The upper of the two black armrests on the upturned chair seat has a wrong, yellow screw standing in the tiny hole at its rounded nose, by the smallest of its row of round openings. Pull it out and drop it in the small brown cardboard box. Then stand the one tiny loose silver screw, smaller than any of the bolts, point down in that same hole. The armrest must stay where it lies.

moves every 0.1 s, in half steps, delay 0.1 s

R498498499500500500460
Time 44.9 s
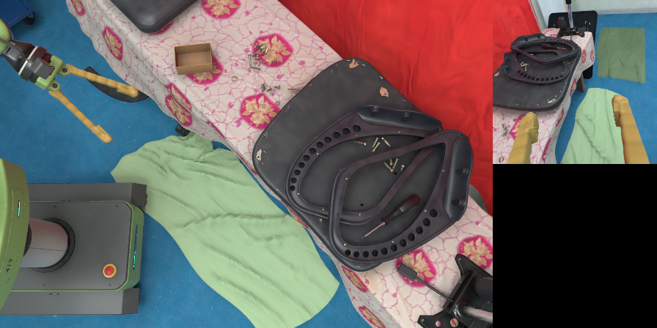C574 R429676329571564469459500409096e310549270

R501500498504504501460
R506502495509510502460
R516504492516518502500
R521506489522524504460
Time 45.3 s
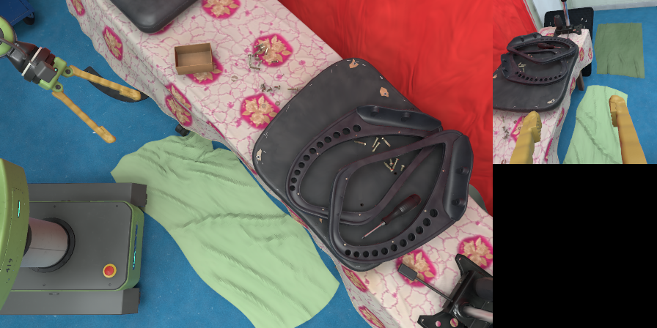C574 R432677328567567468452506412081e311549271

R529508485529532505460
R537512481536542505460
R546514479541550506460
R548514476542552504460
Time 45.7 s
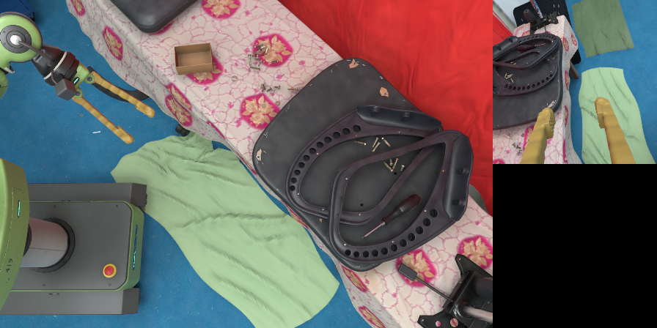C574 R440680323554578469428524435045e314549274

R548514476540552503500
R547514478540554503500
R546514479540554503500
R547514478540556503500
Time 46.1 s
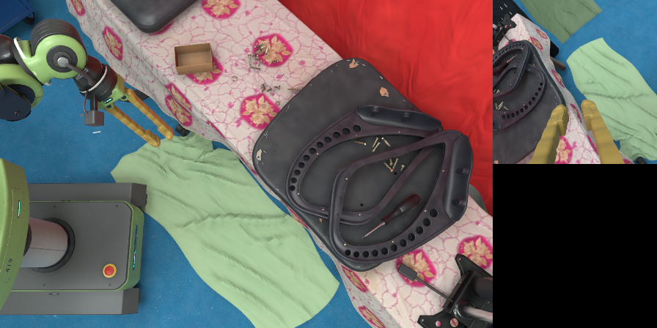C574 R451684318540589476409536480014e321549278

R548514476539556502500
R550514477539556502500
R549514479538556503500
R549514479536554505500
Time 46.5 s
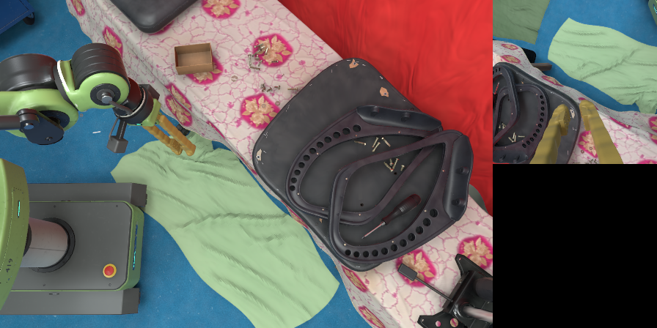C574 R463688313529595489410531531014e331550280

R549514479536556505500
R549512479535556504500
R549512479535554504500
R550514477536556505500
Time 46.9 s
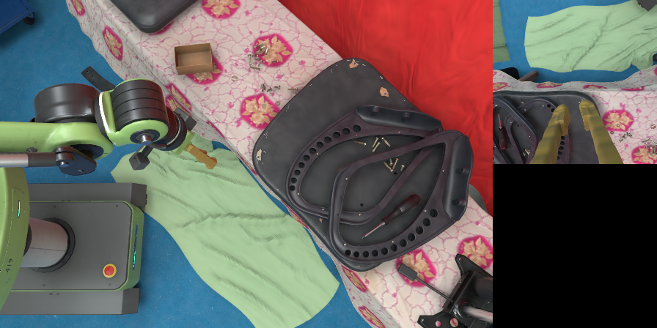C574 R474691308524597505432513572014e341552280

R551516479537554508500
R553514477538554509500
R554514478538556509500
R554514478538556509500
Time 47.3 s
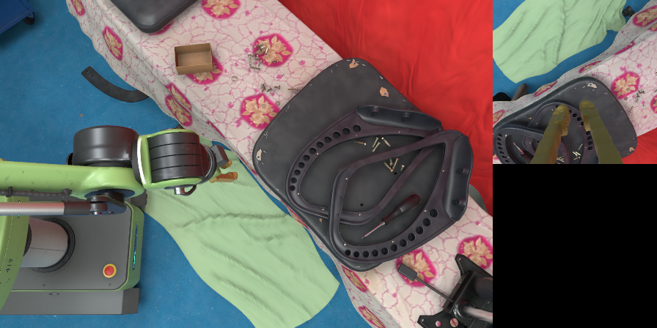C574 R486695303523595523468485594014e353555277

R555516477539554512500
R554514475540552513500
R555514477540552513500
R558514476541552516500
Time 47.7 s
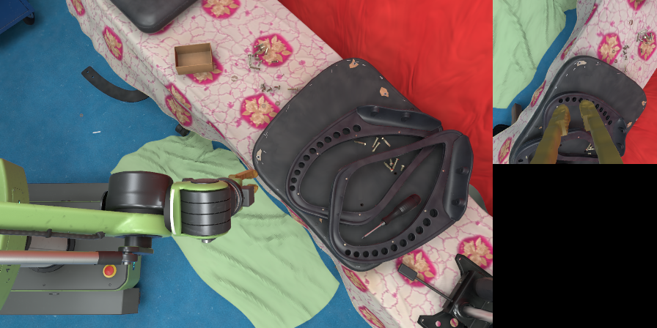C574 R499699298527587541511455589014e366561273

R558516476542550517500
R558516476542548517500
R558516476544546518500
R559516475546544519500
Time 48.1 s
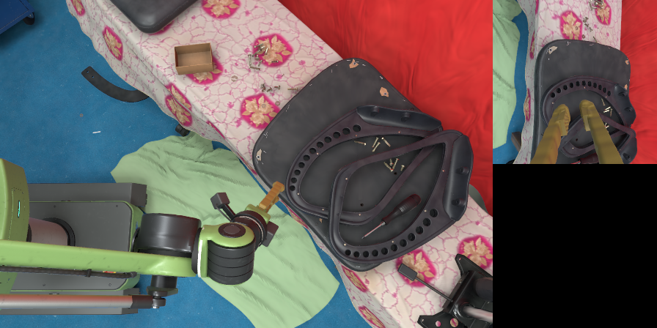C574 R512703293534575557547434559014e380568266

R561516473549544522500
R559516475549542522500
R561518473550538523500
R562518474552536524500
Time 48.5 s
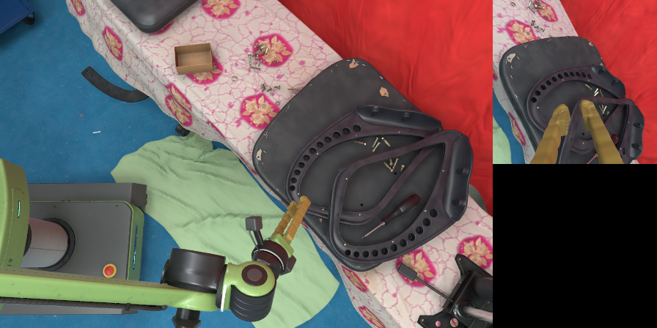C574 R526708287542557570571431513014e394580259

R565520471553534525500
R563520473553530525500
R565522471554526528500
R563522473555524529500
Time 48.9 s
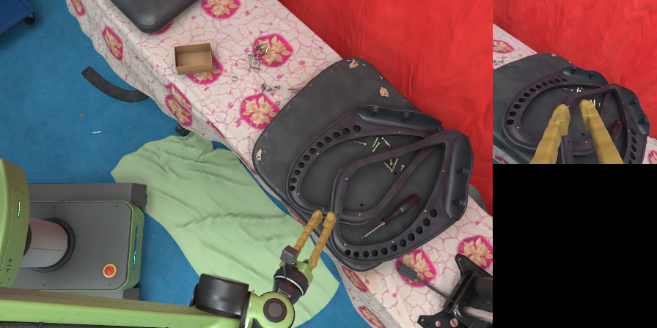C574 R541713280550536579582452470014e408596251

R562522472557520528500
R560524470555516527500
R554524475549514525500
R546522479543510520500
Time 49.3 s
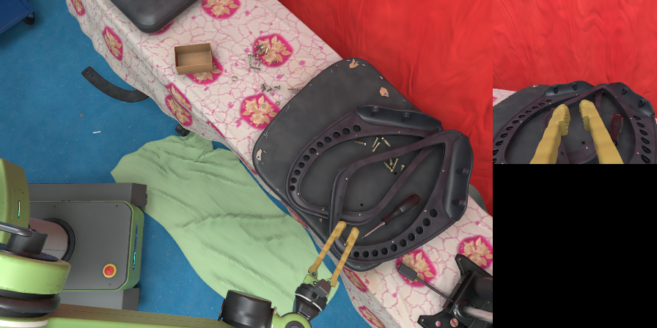C574 R554719274555513582583488446014e420616245

R536522482535506517500
R532524484529504515500
R523520490522502511500
R513520492514502505500
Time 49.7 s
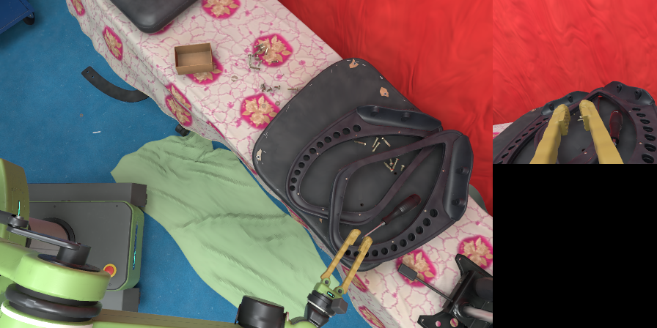C574 R561724271556501583582510444014e426630243

R505510496506502502500
R501502498
R497498500
hold
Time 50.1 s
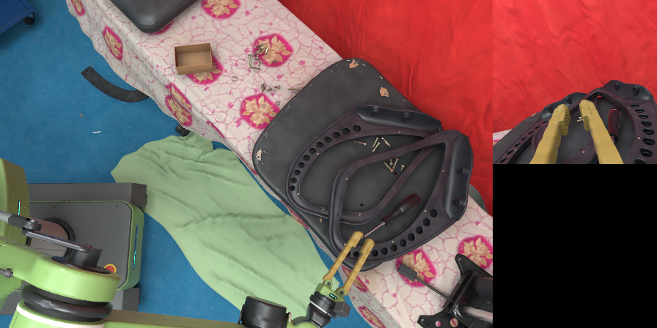C574 R562726270557499582582512443014e427633242

hold
hold
hold
R498496499
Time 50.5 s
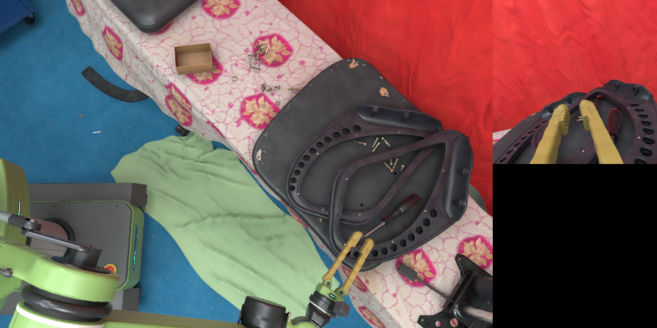C574 R562726270557499582581512443014e427633242

hold
hold
R497502500500500500493
R493526500
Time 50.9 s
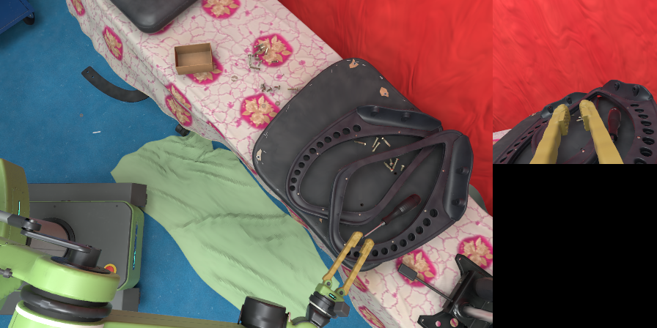C574 R562726270557499582581512443014e427633242

R490552500
R490554500
R490544500
R491532498500500500500
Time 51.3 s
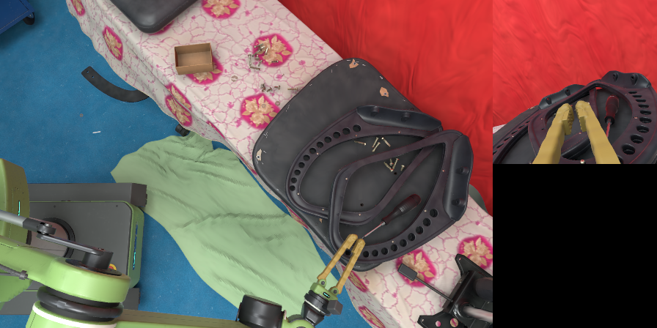C574 R560737270557499582581512443004e429641241

R494520501
R496508502
hold
hold
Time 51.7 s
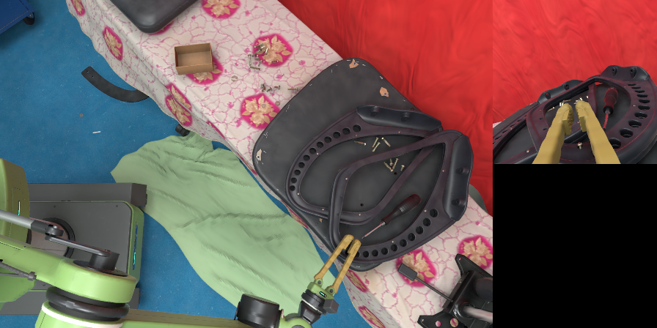C574 R559741271557499582581512443004e430643241

hold
R498500499
R498504499
R499508502
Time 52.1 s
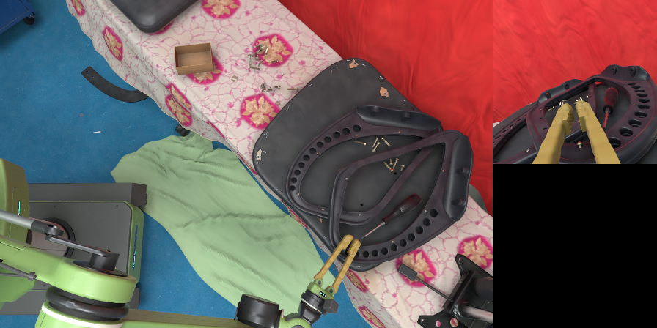C574 R559741270557499582581512443004e430644241

R498508503
R499508502
R499508502
R499510502
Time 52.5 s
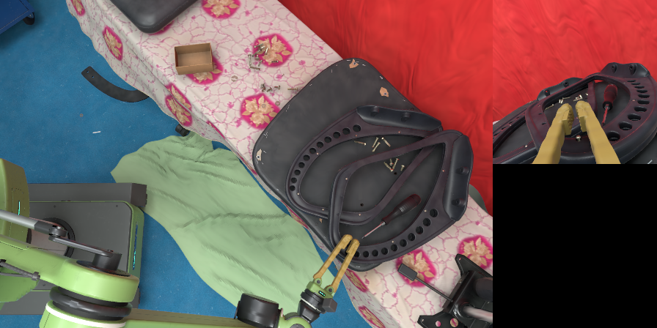C574 R559744271557499582581512443004e431646241

R499508502
R497506500
R497504500
R499504502
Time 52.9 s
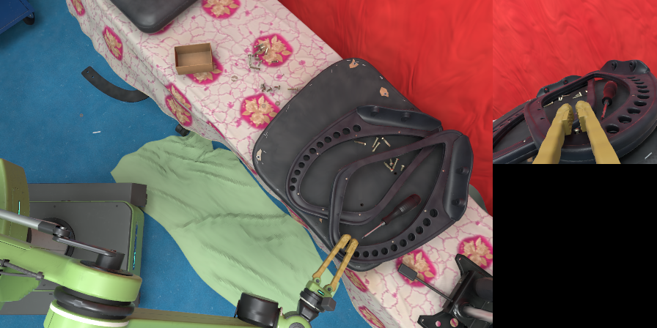C574 R559746271557499582581512443004e431647241

R499504502
R497504500
R498504499
R500504500
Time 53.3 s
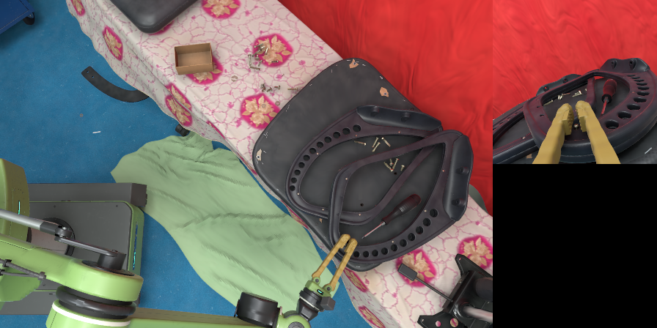C574 R558747271557499582581512443004e431648241

R499504502
R497498500
hold
hold
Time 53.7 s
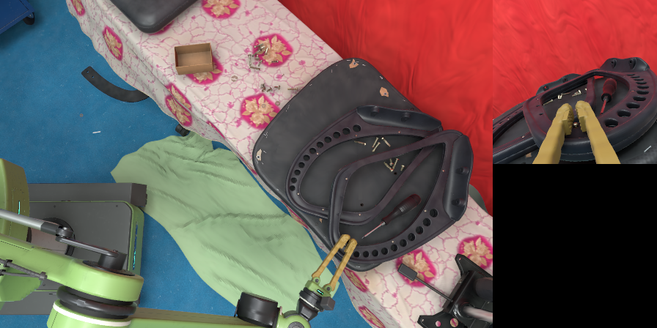C574 R558747271557499582581513443004e431649241

R500498500
hold
hold
R500498500500500500495
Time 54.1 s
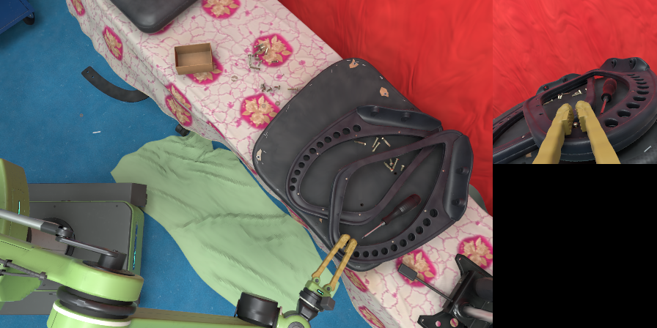C574 R558747271557499582581513443004e431649241

hold
hold
hold
hold
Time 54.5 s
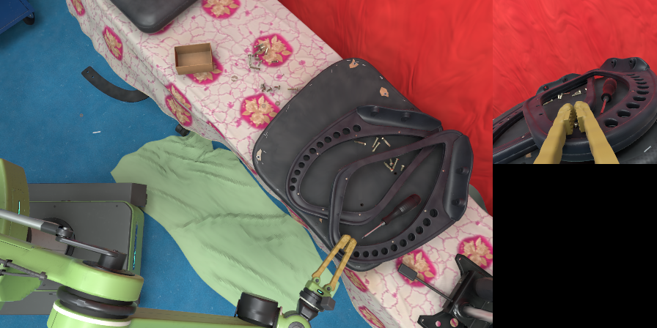C574 R559747271557499582581513443000e431649241

hold
hold
R498496499
R498494499
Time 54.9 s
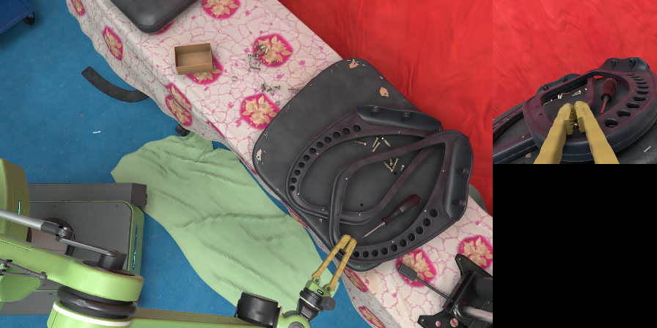C574 R559747271557499582581513443000e431649241

hold
hold
hold
R500494500
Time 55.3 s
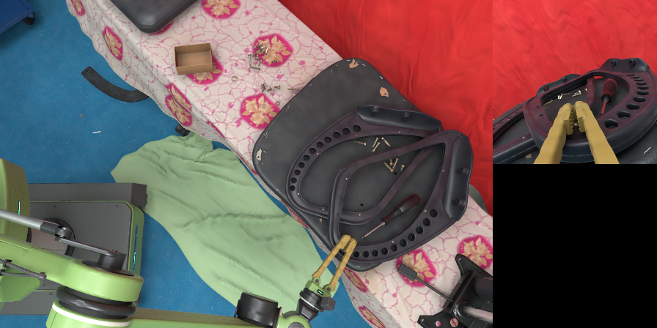C574 R559747271557499582581513443000e431648241

hold
R498494499
R498492499
R498490499
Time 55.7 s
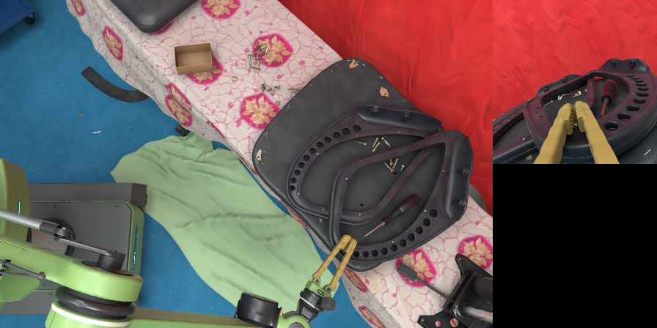C574 R559746271557499582581513443000e431647241

R500490500
R500488500
R500486500
R500484497
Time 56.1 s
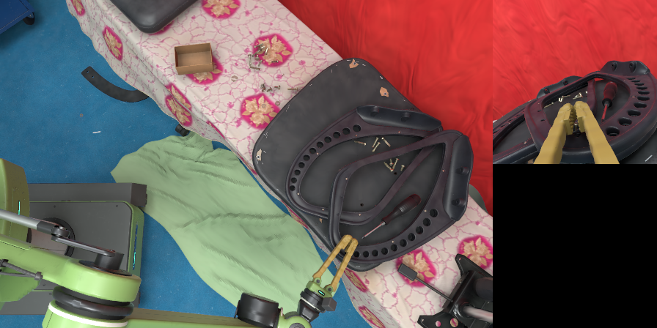C574 R559744271557499582581513443000e431646241

R500480497
R497474500499500502500
R495470506
R488466516498500503500
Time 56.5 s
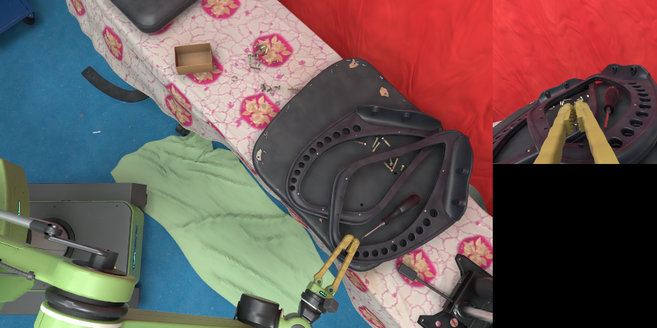C574 R559739271557500582581513443000e429641242

R482464524495498504500
R472462534494498505500
R465466543491498508500
R458468556489496512500
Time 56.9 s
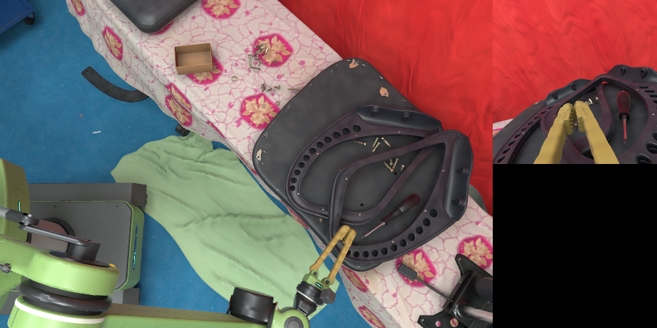C574 R553732279556507582581514443000e426627246

R453470562486494512500
R447474570483494512500
R441476578482494514500
R437478583482494514500
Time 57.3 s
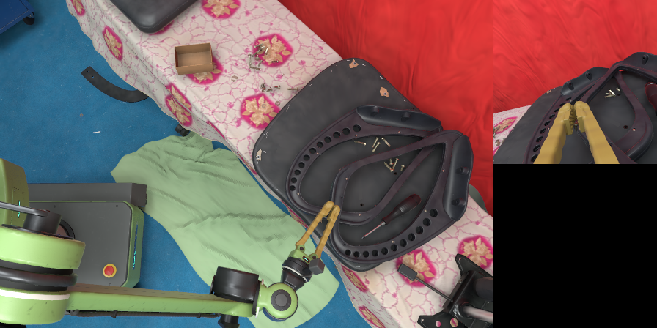C574 R542726294552523582582515444000e419610255

R436484582482492514500
R433486585480492513500
R433488585479492511500
R436492584480492510500
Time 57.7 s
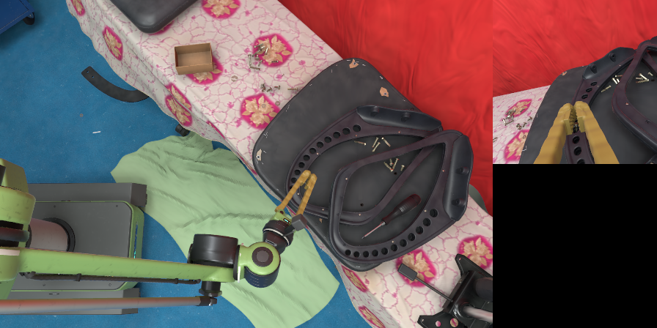C574 R527723313545540580583515446000e410595267

R437494583480492510500
R434496583480492510500
R434496583480492507500
R434500583478490506500
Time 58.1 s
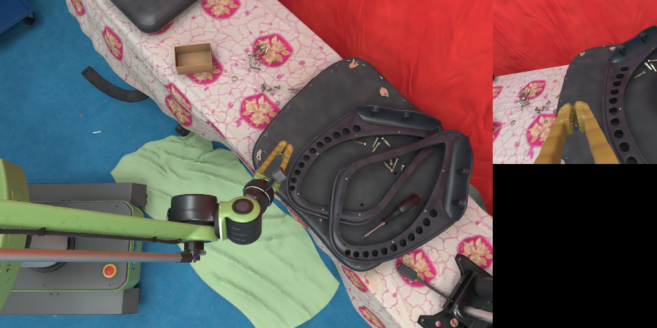C574 R513723332537555575585512449000e400584278

R434500583478490506500
R436502584479490504500
R433506585480490503500
R434508583480490500500
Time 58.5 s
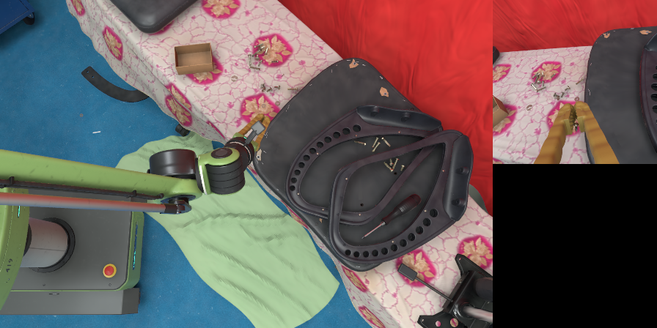C574 R499724351530568567588507454000e391578290

R436508582480490500500
R434510583480488500500
R436512584480488497500
R437514583481488496500
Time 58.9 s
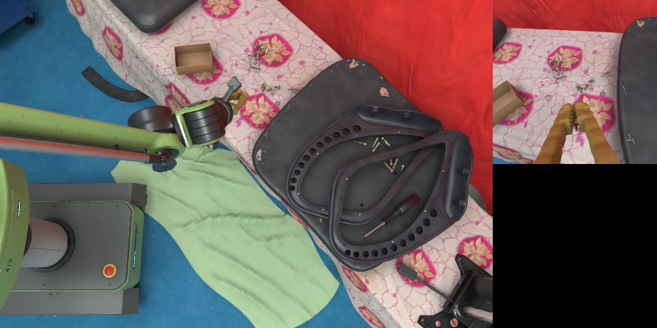C574 R485727370525578558592499461000e384574301

R436516582482488494500
R437520583482488494500
R438522581483488492500
R440528580484488491500
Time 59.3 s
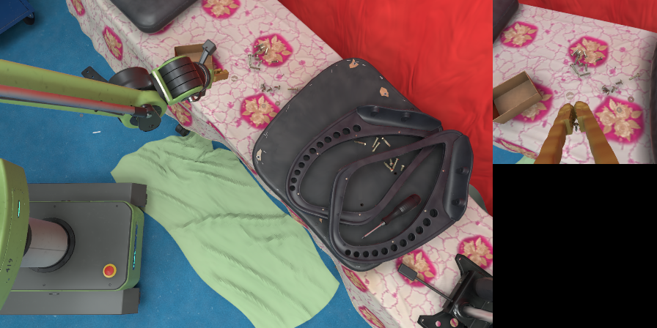C574 R471732388525584548595489470000e378574313

R440530580484488491500
R440536580486488489500
R442542577487488490500
R444548573488488489500
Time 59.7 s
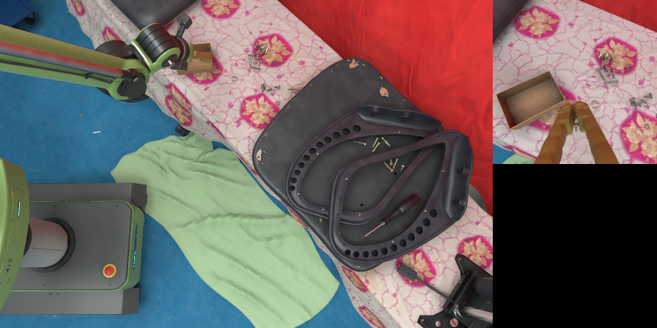C574 R458740406528587541596478480000e375579326

R449554567488490489500
R458558556492492491500
R467560543495494494500
R478556529496496495500
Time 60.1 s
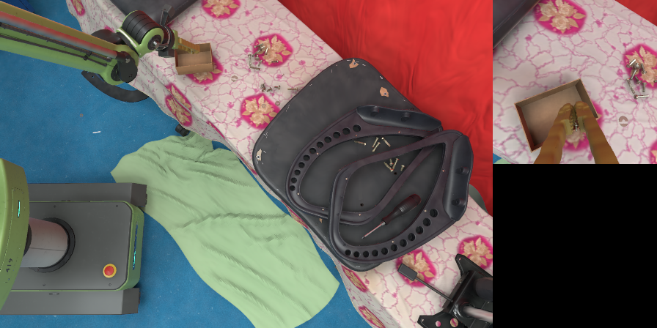C574 R449754419533587537595470488000e375588340

R487550518
R494540508498498499500
R495530504
R496514502
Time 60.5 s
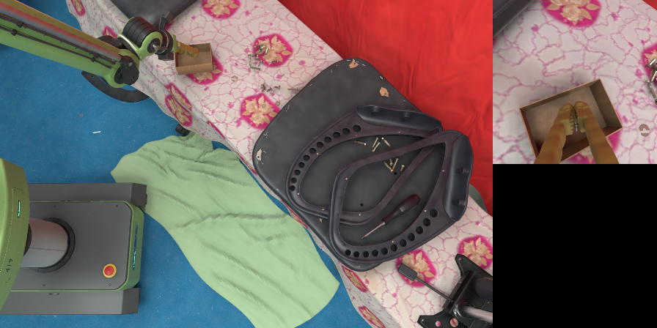C574 R447763421534587537594468489000e377596346

hold
hold
R498498499500500500510
R498498499500500500505
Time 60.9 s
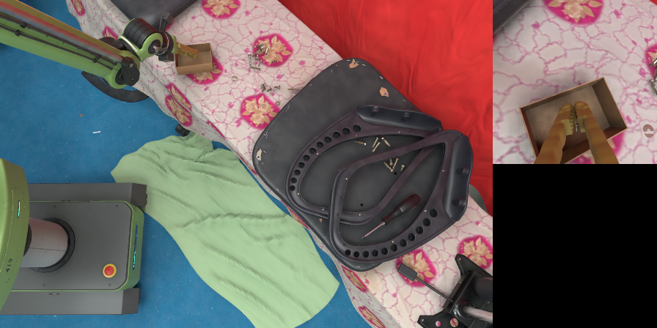C574 R447764421533587537594468490000e377596347

hold
hold
hold
hold
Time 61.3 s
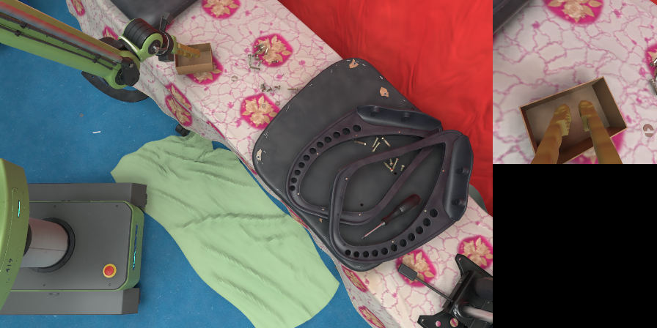C574 R447764421533587537594468490011e377596347

hold
hold
hold
R500478500
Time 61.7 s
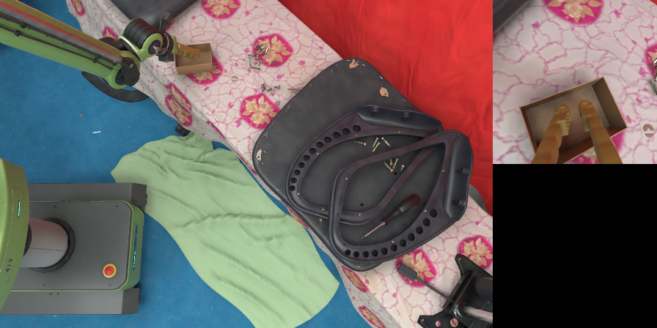C574 R447764421533587537594468490011e377596347

R506454499500502500500
R515436496499506504500
R530428493497510508500
R556434485496518512500
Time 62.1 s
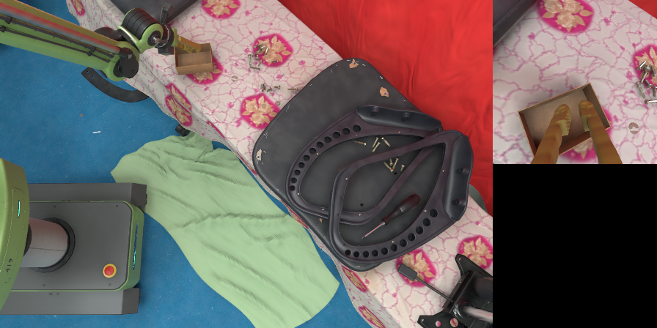C574 R451751420532589534595472486011e374587340

R579448482495524514500
R593470480492528517500
R596490480492530517500
R599508479494530518500
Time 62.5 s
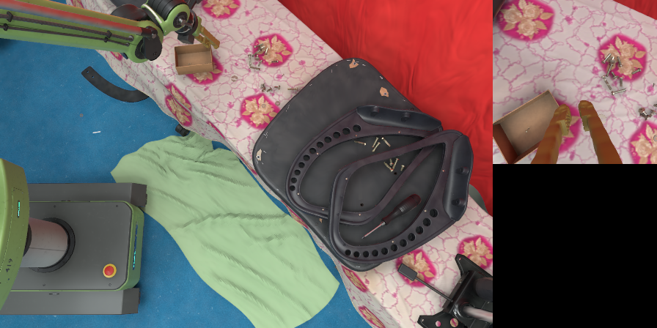C574 R471745416525594523593483468011e380588335

R597516478492530517500
R599524479492530517500
R596530480492530517500
R593536480491530516500
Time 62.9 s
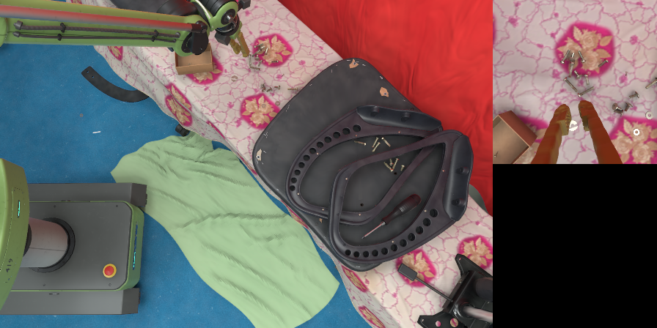C574 R493750411515598513585494448011e393602336

R589540482491528516500
R580540483493524512500
R568538484493520510500
R554534488494516508500
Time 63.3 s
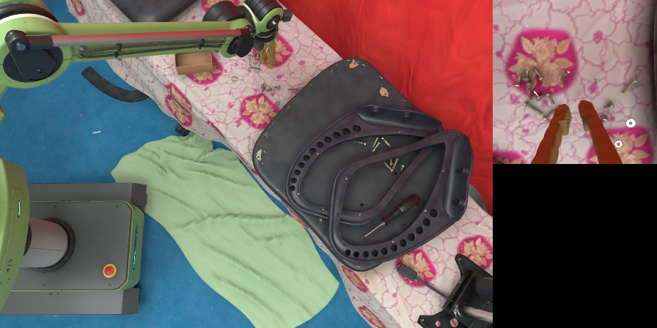C574 R511759407505600504574499433011e406621338

R544532491495512506500
R529526495498508503500
R517522498499506502500
R507510498
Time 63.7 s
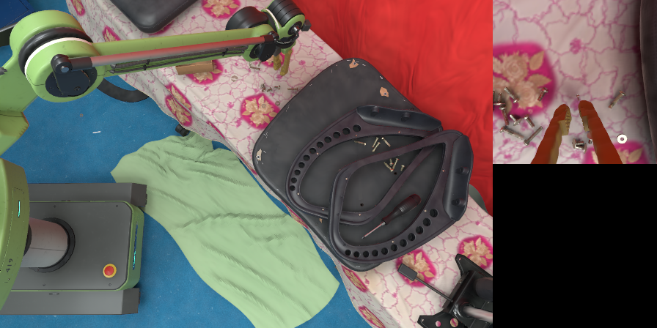C574 R518766405501600501569500428011e412633338

hold
hold
hold
R506510505498500499503
